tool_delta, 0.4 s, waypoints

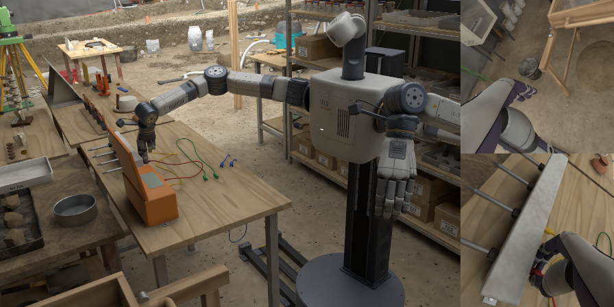R -400 748 1612, 3 97 -25, -36 25 90, 7, tips 12 36 124, 24 57 125, 7 59 125, -10 43 56, -22 42 51. L 308 525 857, -3 99 16, 32 -14 94, 96, tips 15 12 123, 21 -106 124, 4 -106 125, -13 -107 122, -28 -104 102. Base. Camera 1600, -3 42 91, 100 7 0

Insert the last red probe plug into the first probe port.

R511493502500501500493t506527488i498486494m498488494r500499500l500500500 L502498501500500500500 B500500500
